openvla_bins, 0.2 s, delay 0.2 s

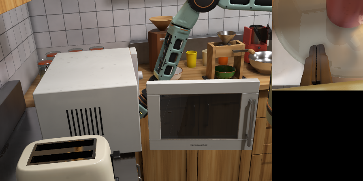R -61 148 1211, -66 72 18, -17 -38 91, 0. Camera 1567, -6 -91 -40

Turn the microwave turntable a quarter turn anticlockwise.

124 118 151 129 136 130 0
